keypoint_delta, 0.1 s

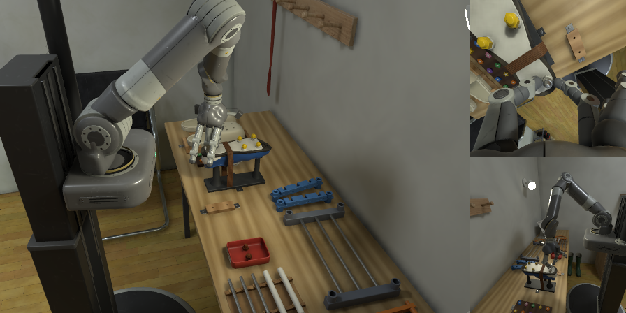R -62 744 1223, 0 100 0, -29 0 -96, 21, tips 0 -23 175, 30 124 157, 0 21 178, -30 124 157. Base. Camera 937, 1 54 84, 100 -2 0

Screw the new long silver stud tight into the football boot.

R498502501499499493503499505t500504500i500500500m500496500r500501499 B500500500
